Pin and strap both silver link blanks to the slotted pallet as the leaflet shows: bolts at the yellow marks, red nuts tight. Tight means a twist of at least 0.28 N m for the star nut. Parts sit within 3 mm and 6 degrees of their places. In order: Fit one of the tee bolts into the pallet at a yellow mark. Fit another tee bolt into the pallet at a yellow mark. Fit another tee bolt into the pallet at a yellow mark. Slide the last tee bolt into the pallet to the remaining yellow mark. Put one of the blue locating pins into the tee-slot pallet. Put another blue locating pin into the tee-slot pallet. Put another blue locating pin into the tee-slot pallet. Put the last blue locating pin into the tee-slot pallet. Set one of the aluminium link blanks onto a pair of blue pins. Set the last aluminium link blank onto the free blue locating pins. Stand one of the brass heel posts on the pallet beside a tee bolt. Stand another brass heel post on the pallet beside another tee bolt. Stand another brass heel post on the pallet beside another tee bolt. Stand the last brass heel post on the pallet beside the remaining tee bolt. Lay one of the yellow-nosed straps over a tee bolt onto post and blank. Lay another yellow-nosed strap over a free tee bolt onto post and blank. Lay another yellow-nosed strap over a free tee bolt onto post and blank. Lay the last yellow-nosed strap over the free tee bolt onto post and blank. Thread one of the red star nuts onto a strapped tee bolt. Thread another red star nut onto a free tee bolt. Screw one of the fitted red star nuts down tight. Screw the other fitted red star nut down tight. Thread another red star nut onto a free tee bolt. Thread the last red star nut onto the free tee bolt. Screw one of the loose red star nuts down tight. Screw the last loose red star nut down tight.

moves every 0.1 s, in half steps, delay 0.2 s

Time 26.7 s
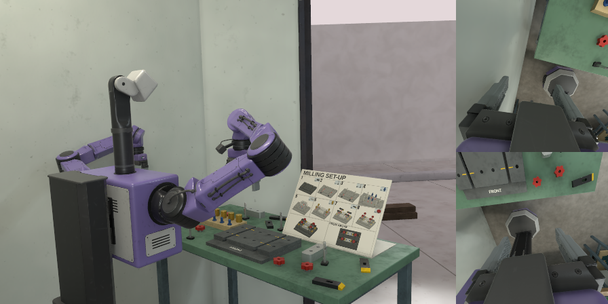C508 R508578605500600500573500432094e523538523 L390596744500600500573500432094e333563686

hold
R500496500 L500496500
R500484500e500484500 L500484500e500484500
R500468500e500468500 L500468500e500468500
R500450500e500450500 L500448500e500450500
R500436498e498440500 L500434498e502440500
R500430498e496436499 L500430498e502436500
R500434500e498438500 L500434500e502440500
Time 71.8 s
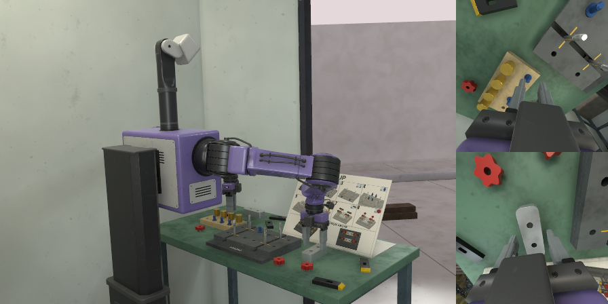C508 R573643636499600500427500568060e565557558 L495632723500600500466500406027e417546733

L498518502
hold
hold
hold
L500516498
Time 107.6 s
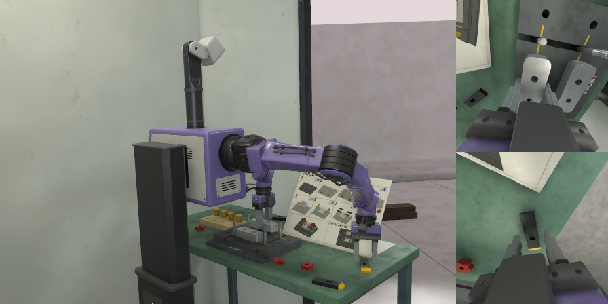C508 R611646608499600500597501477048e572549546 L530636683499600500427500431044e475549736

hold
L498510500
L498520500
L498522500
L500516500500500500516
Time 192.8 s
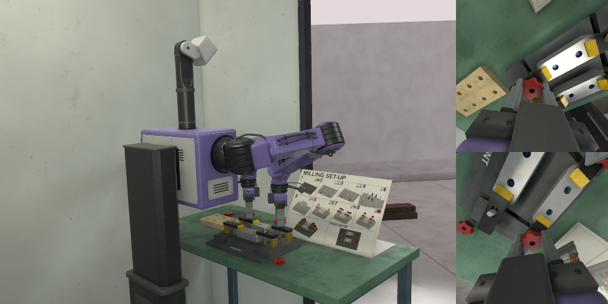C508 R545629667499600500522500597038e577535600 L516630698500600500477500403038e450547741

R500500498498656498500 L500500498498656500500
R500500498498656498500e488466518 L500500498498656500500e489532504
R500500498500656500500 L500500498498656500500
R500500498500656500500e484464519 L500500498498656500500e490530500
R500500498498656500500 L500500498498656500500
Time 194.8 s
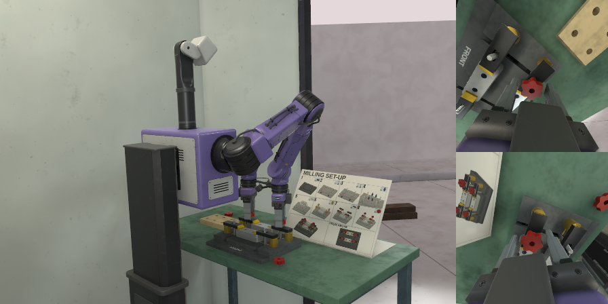C508 R545630667500600500472500404056e564512614 L516630698500600500529500596056e445561741

R498500502500404500500 L500500500500402500500
R498500502500362500500e539546469 L500500500500362500500e504486503
R500500500500348500500 L500500500500348500500
R500500500500344500500e535548468 L500500500500344500500e506480501
R500500500500344500500 L500498500500344500500
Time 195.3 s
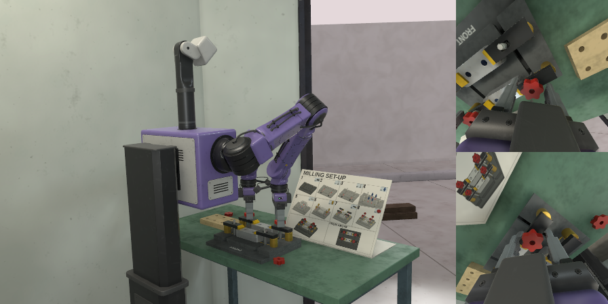C508 R545630667500600500522500402056e569518610 L516630698500600500479500598056e446559741

R500500500500344500500e528546471 L498500500500344500500e506480501
R500500500500344500500 L500500500500344500500
R500500500500344500500e521544476 L500500500500344500500e506480499
R500500500500344500500 L500500500500344500500
R500500500500346500500e517540479 L500500500500344500500e506478499
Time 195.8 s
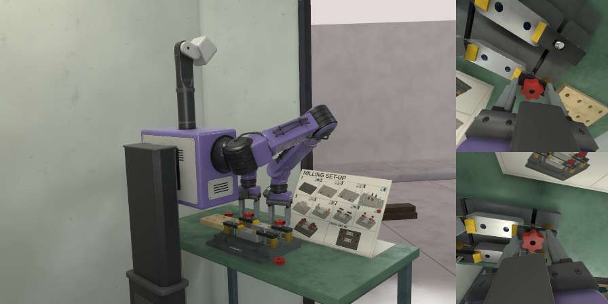C508 R545630667500600500597500474056e574527605 L516630698500600500403500526056e447554742

R500500500500346500500 L500500500500344500500
R500500500500344500500e514536482 L500498500500344500500e510476500
R500500500500344500500 L500498500500344500500
R500500500502344500500e509534484 L498500500500344500500e509476498
R500500500502344500500 L498500500500344500500
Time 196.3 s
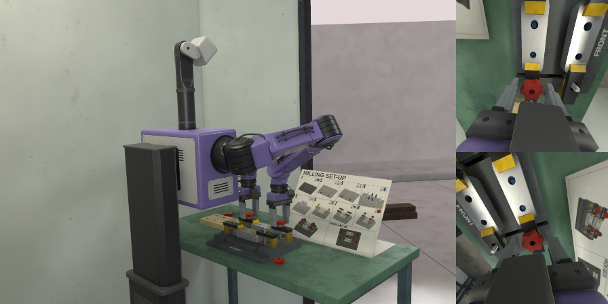C508 R545630667500600500568500574056e577534601 L516630698500600500432500426056e449549741

R500500500500344500500e507534483 L498500500500344500500e511476498
R500500500500344500500 L500498500500344500500
R500500500500344500500e506532489 L500500500500344500500e509476494
R500500500500346500500 L502500500500344500500
R500500500502344500500e505530487 L500500500500344500500e509474494
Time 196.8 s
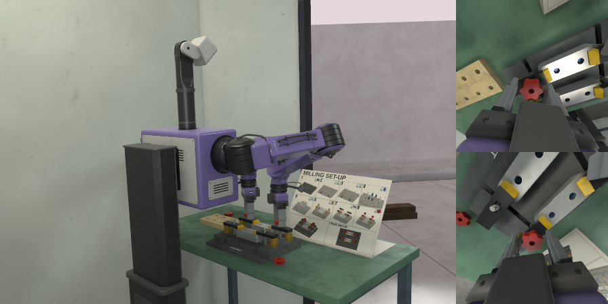C508 R545630667500600500466500594056e578540599 L516630698500600500534500406056e451543740

R500500500502344500500 L500498500500344500500
R500500500502344500500e505530487 L498500500500346500500e510470492
R500500500500352500500 L500500500500354500500
R498500500500394500500 L500500500500394500500
R500500500500440500460 L500498500500440500460e503488496
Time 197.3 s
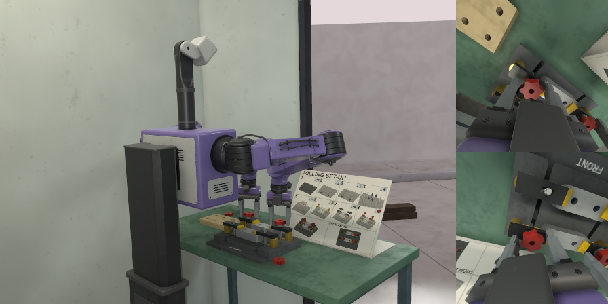C508 R545630667500600500401500513056e579545596 L516630698500600500599500487056e453536739

R500500500500478500460 L500498500500478500460
R500500500500494500460 L500500500500494498460
R500500500500500500462 L500500500500500498490
L500500500500500500490
L500500500500500500490
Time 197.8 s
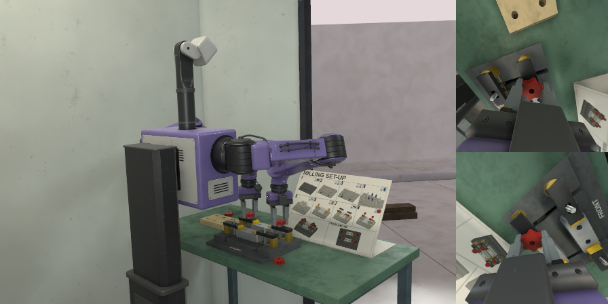C508 R545630667500600500403500476038e579546596 L516630698500600500597500523038e454535738

hold
hold
hold
hold
R500500500500548500500e500494502 L500500500500550500500
R500500500500596500500e502490502 L500500500500598500500e490520508
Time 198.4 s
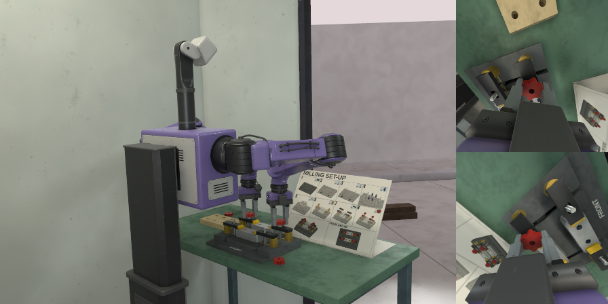C508 R545630667500600500403500477038e579546596 L516630698500600500597500523038e454535738

R500500500500638500500 L500500500500638500500e487534512
R500500500498652500500 L500500500498652500500
R498500500498656500500e496474511 L500500498498654500500e485532511
R498500500498656500500 L500500498498656502500e486534509
R498500500500656500500 L500500498500656500500
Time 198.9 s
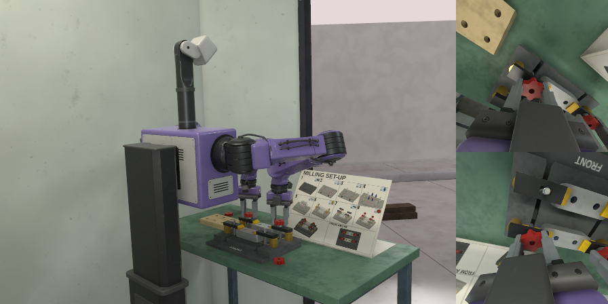C508 R545630667500600500417500556038e579542598 L516630698500600500583500444038e452540740

R498500500500656500500e496474511 L500500498500656500500e489532504
R498500500500656500500 L500500498498656500500e489532506
R498500500500656502500 L500500498498656500500
R498500500500656502500e493470513 L500500498498656500500e490532508
R498500500500656502500 L500500498498656500500
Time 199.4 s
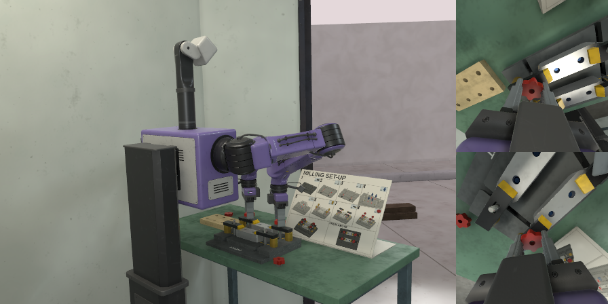C508 R545630667501600500511500599038e578537600 L516630698500600500488500401038e450546741

R498500500500656502500e491470514 L500500498498656500500e489532504
R498500500500656502500 L500500498498656500500
R498500500500656502500e489472514 L500500498498656500500e489532502
R498500502500656500500 L500500498498656500500
R498500502500658500500e486468518 L500500498500658500500e490530500
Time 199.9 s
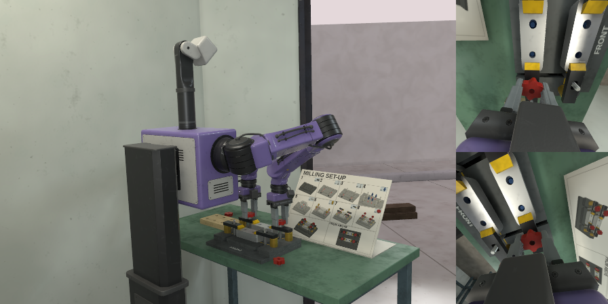C508 R545630667500600500593500536038e575530603 L516630698500600500407500464038e448551741

R498500502500656500500 L500500500498658500500
R500500500502656502500e482466517 L498500500498656500500e490530500
R500500500502656500500e480462518 L500500500498656500500
R500500500502656500500 L500500500498656500500
R500500502500656500500e472458527 L500500500500656500500e492524498
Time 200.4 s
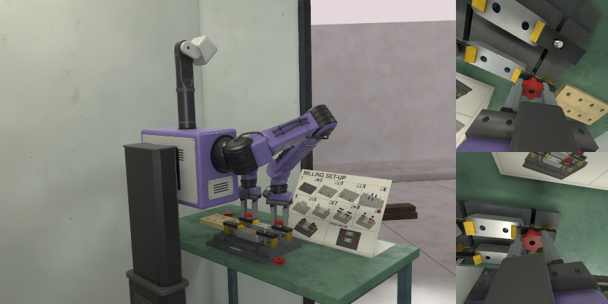C508 R545630667500600500575500434038e572523607 L516630698500600500425500567038e447557741

R500500502500656500500 L500500500500656500500
R500500500500648500500e465460530 L500500500500648500500e490526498
R500500500500608500500 L500500500498608500500
R500500500500560500518 L500500500498560500518
R500500500500522500500
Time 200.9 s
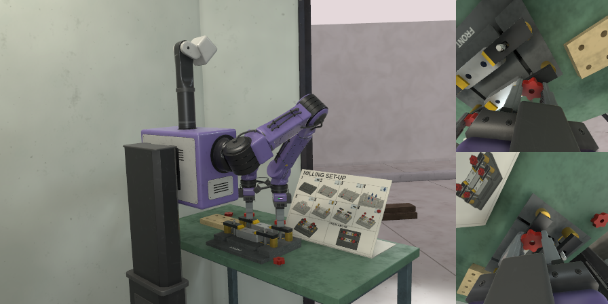C508 R545630667500600500481500402038e565514613 L516630698500600500519500598038e445561741

hold
hold
hold
hold
R500500500500452500500e515516487 L500500500500452500500
R500500498500404500500 L500500500502404500500
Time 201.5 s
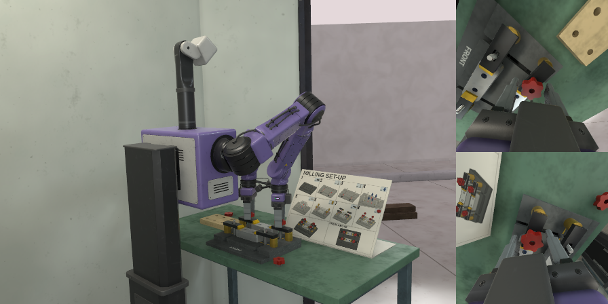C508 R545630667500600500471500404056e565514614 L516630698500600500528500596056e445562741

R500500498502362500500e535542466 L500500500502362500500e506480501
R502500498502348500500 L500498500502348500500
R500500500502344500500e533548468 L500500500500344500500e504480501
R500500500500344500500 L500500500500344500500
R500500500500344500500e526546475 L498500500500344500500e506480501
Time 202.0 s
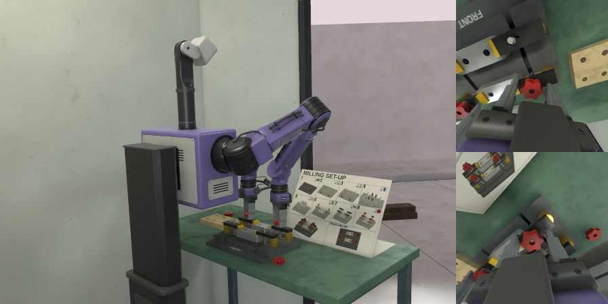C508 R545630667500600500542500409056e570520608 L516630698500600500458500591056e446558741

R500500500500344500500 L500500500500344500500
R500500500500344500500e521542476 L500500500500344500500e506480501
R500500500502344500500 L500500500500344500500
R500500500502344500500e517540479 L500498500500344500500e506478499
R500500500502344500500 L500498500502344500500
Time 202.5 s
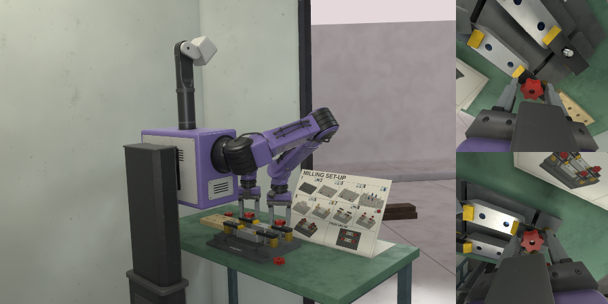C508 R545630667500600500600500496056e575529604 L516630698500600500400500505056e447553742

R500500500500344498500e511536484 L500500500500344500500e507478495
R500500500500346498500 L500500500500344500500
R500500500500346500500e509534486 L498500500500344500500e507478497
R500500500500344500500 L500498500500344500500
R500500500500344500500e507532485 L498500500500344500500e511476498
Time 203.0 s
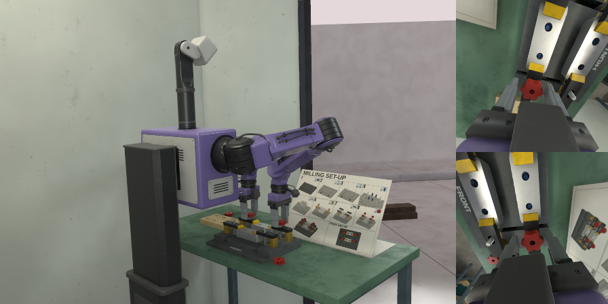C508 R545630667500600500550500587056e577536600 L516630698500600500450500413056e449548741

R500500500502344500500 L500500500500346500500
R500500500502344500500e507530485 L500500500500346500500e509474494
R500500500502344500500 L500500500500344500500e509470494
R500500500500344500500 L500498500500344500500e509472494
R500500500500344500500 L500498500500344500500
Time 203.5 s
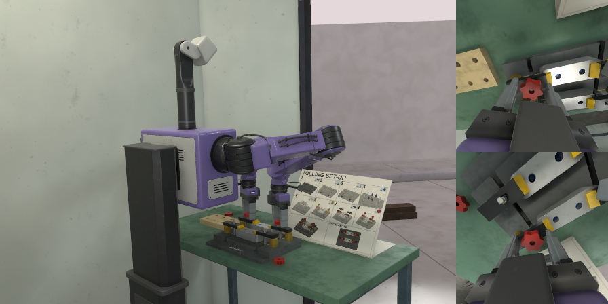C508 R545630667500600500446500584056e579542598 L516630698500600500553500415056e451542740

R500500500500344500500e504524491 L500498500500344500500e510466492
R500500500502352500500 L500500500500352500500
R500500500502394500500 L500500500500392500500e505482495
R500500500500440500460 L498500498500440500460
R500500500500478500460 L498500500500478500460
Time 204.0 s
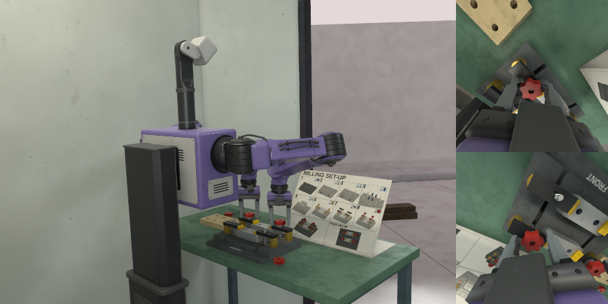C508 R545630667500600500400500493056e579546596 L516630698500600500600500507056e454536738

R500500500500496500460 L500500500500496500461
R500500500500500500500 L500500500500500500500
L500500500
hold
hold
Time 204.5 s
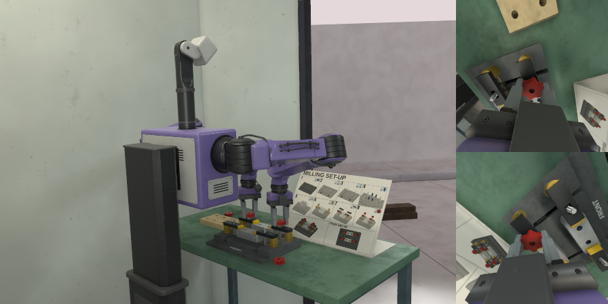C508 R545630667500600500403500477038e579546596 L516630698500600500597500523038e454535738

R500500500500548500500e500498500 L500500500500548500500
R500500500500596500500 L500500500500596500500
R500500500500638500500e499484506 L500500500500638500500e488530510
R500500500500652500500 L500500500500652500500
R500500500498654500500e498478512 L500500500500654500500e486536509
R500500500498654500500 L500500500500654500500
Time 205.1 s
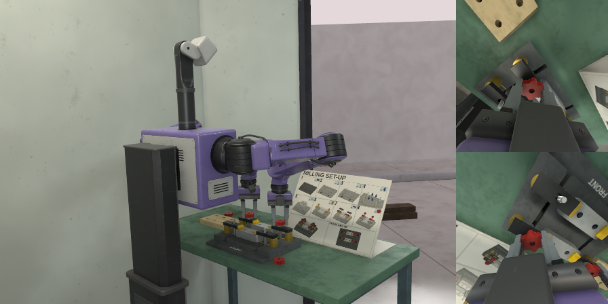C508 R545630667499600500404499526038e579544596 L516630698500600500596500473038e452539739

R500500500498654500500e496476511 L500502500500654500500e488536510
R500500500498656500500 L502502500500656500500
R500502498498656500500e496478509 L502502500500656500500e488534508
R500502498498656500500 L502502500500656500500
R500502498498656500500e493472513 L500502500500654500500e487534503
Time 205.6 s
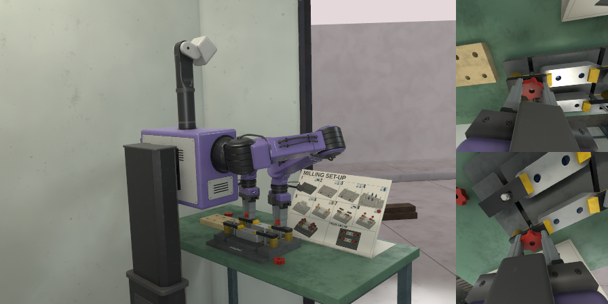C508 R545630667500600500478500598038e578539599 L516630698500600500522500402038e450545741

R500502498498654500500 L500502498500654500500
R500502498498654500500e491470516 L500502498498654500500e489532502
R500502498498654500500 L500502498498656500500
R500502498498656500500e489470516 L500502498498656500500e488532500
R500502498500656502500 L500502498498656500500
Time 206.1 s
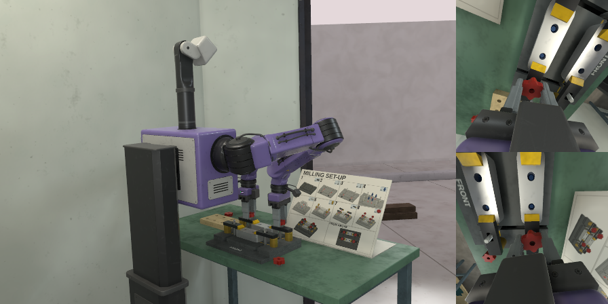C508 R545630667500600500576500565038e576532602 L516630698500600500424500435038e448551741

R500502498500656502500e486468518 L500502498500656500500e492532500
R498502498500656502500 L500502498500656500500
R498502498498654502500e481466523 L500502498500656500500e492530498
R498502498498654502500 L500502498498654500500
R498502498500656502500e479466522 L500502498498654500500e492528498
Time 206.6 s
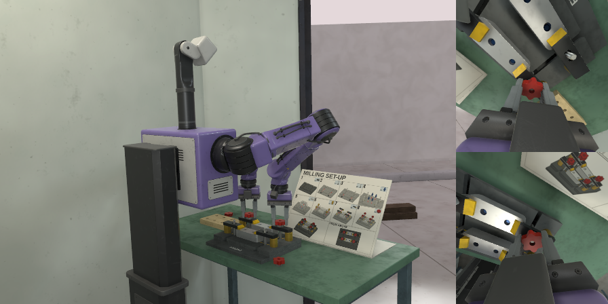C508 R545630667500600500593500463038e573525606 L516630698500600501407500537038e447556742

R498502498500656502500 L500502498500654500500
R498502498500656502500e472462525 L498502498500656500500e492528498
R498502498500648500500 L498502498500648500500
R498502498500608500500e478474520 L498502498500608500500
R498502498500562500500 L498502500500562500500
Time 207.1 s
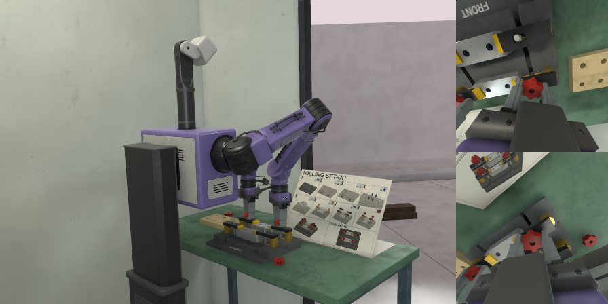C508 R545630667500600500512500401038e567517611 L516630698500600500488500599038e445561741

hold
hold
hold
hold
R498502500500506500518 L498502500500506500518
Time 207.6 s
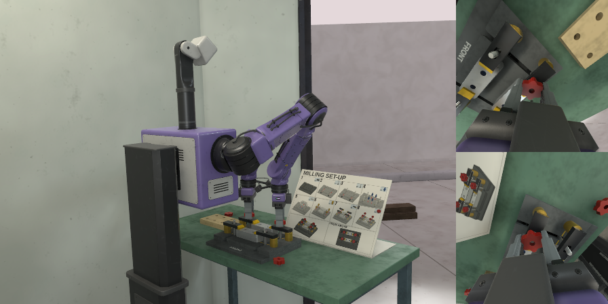C508 R545630667500600500477500403038e566515612 L516630698500600500523500597038e445561741

hold
hold
hold
R500488500 L500488498
R500470500 L500470500e500490502
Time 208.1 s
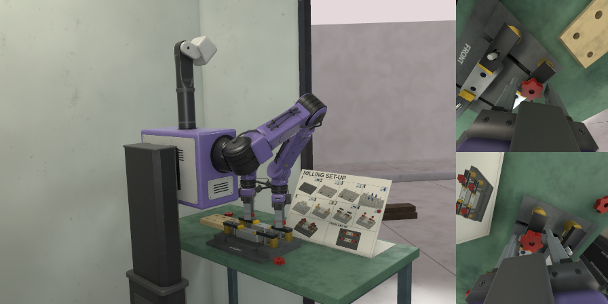C508 R545630667500600500475500403056e566515613 L516630698500600500525500597056e445561741

R500448498500498500500 L501450506500498500500e497476505
R501430494500494500500 L499438516500496500500e490470508
R504436472500484500500 L496446542500486500500e480470510
R511460437500468500500 L492472578500470502500e456480516
R517498404500454500500 L490498608500452502500e448492514
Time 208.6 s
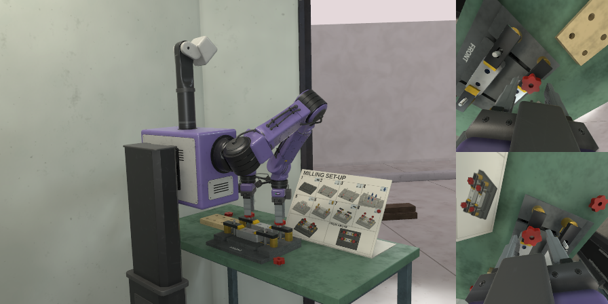C508 R545622667500600500476500403056e565510607 L516623699500600500524500597056e443557742

R521532386500446502500 L489520626500438502500e442500513
R520558382500444502500 L488530630500430500500e447504510
R519572386498442500500 L488536632500428500500e454504507
R515578395498442500500 L486538632502428500500e462506505
R512576409498440500500 L485536634502428500500e471506502
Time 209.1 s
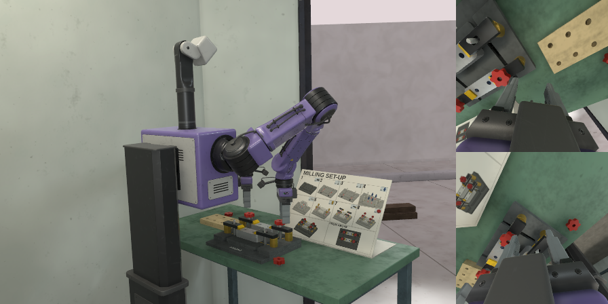C508 R549624647499600501508501400056e572513588 L514623721500600500488500599056e433556745

R510568431500448500500 L486536632502426500500e475508501
R507556455500460500500 L488534632502426498500e488510500
R505540476500476498500 L488536630500426498500
R502522490 L488536632500428498500
L488536632500428500500
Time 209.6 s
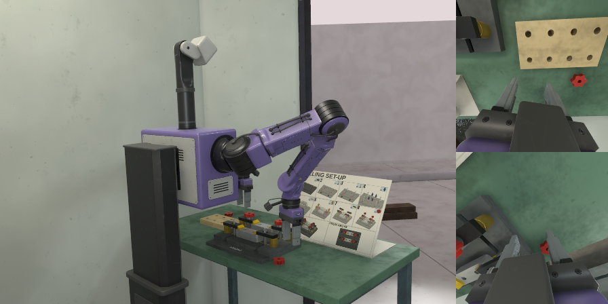C508 R551638632499600500543501410056e576522580 L511631748500600500441500581056e429558745

R500502500500498500500 L488536632502428500500
L489534624502430500500e532518492
R500500500 L490530612502434498500
L492526590502448498500
L494518570502464500500
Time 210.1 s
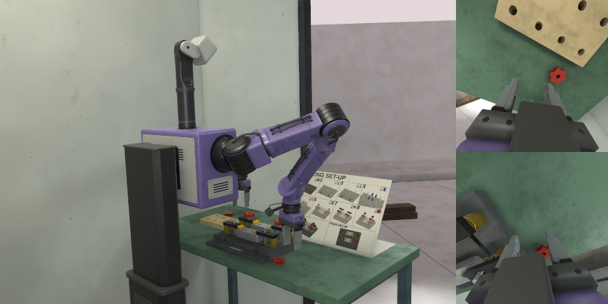C508 R551640631500600501547501412056e576523580 L508638774500600499409500542056e434561744

L497512544
L500506522502492500500
hold
hold
hold
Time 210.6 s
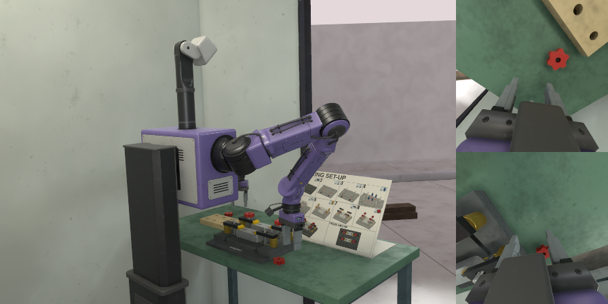C508 R551640631500600500547501412056e576523580 L507641786500600500402500522056e439562743

B496500500
B483500500
B467500500
B457500500
B458500500
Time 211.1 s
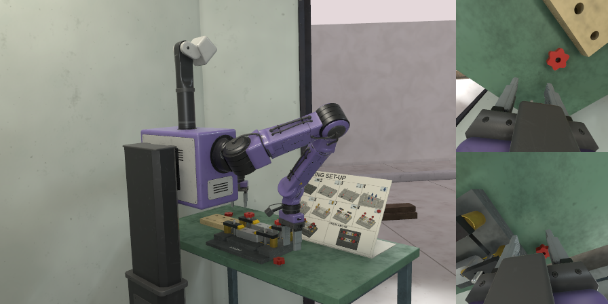C508 R550641630499600500547500412056e572523576 L505642784499600500402499522056e434562739

B469500500
B485500500
hold
hold
hold
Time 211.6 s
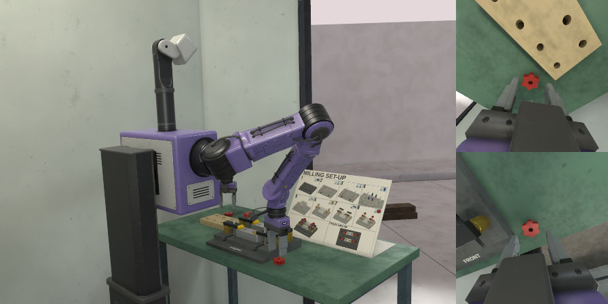C508 R537640618500600501547501412056e562523568 L492640772500600501402500522056e425562730

hold
hold
hold
hold
hold
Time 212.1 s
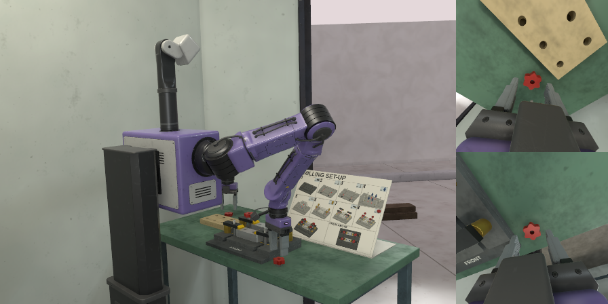C508 R537640618500600501547501412056e562523568 L493641773500600500402500522056e425562730

hold
R498498498
hold
hold
R498510500 L498510500
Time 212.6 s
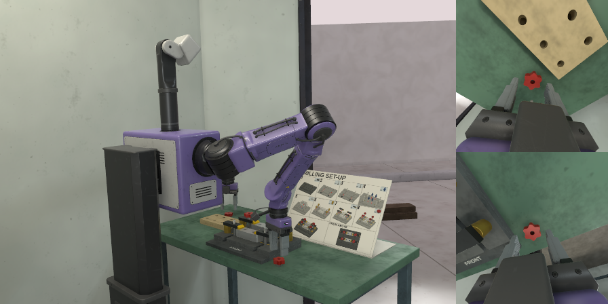C508 R538640619500600501547501412056e562523568 L493641773500600500402500522056e425562730

R496516497 L496518499
R495520497 L494518499
R496518497
R498512500 L500504500
R500508500
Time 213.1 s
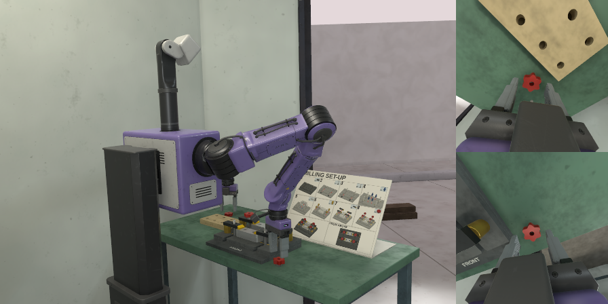C508 R537642618500600500547500412056e563524569 L492644773500600500402500522056e425563730

hold
hold
hold
R500516500
R502530502
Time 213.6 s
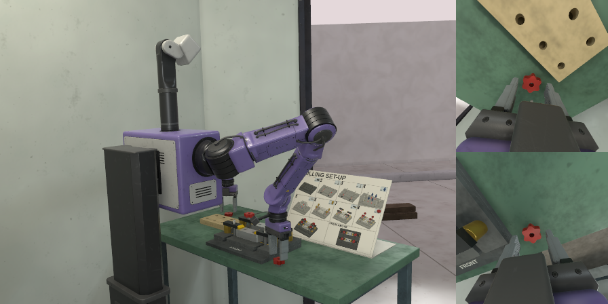C508 R537644618500600501547501412056e563525570 L493644773500600500402500522056e425563730

R502538502
R502534502
R500522500
R500512500500500500460 L498502500
R500504500500500500460 L500514502
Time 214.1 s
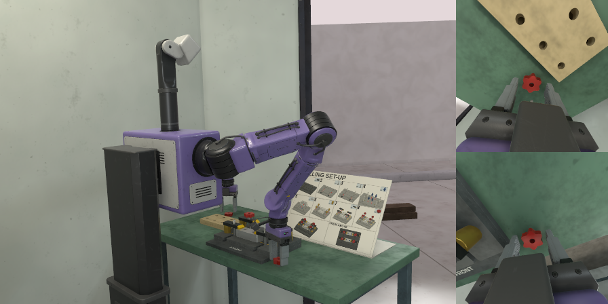C508 R538650619500600500547500412056e564529573 L493644773500600500402500522056e425563730

R500502500500500500462 L502530502
L504538503
L502536502
L500522500
hold
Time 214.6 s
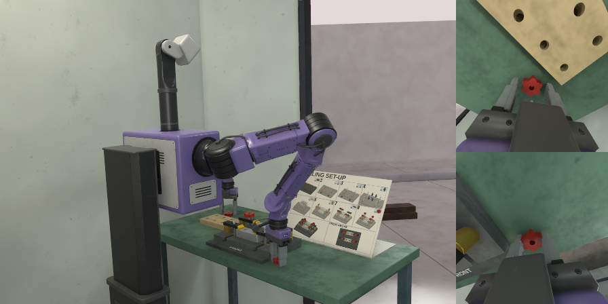C508 R538650619500600500547500412038e564529574 L493649773500600500402500522056e428565729

hold
hold
L502502500
L502502500500500500460
R500494500500498500500 L502502500500500500460
R500488500500494500500 L500500500500500500460
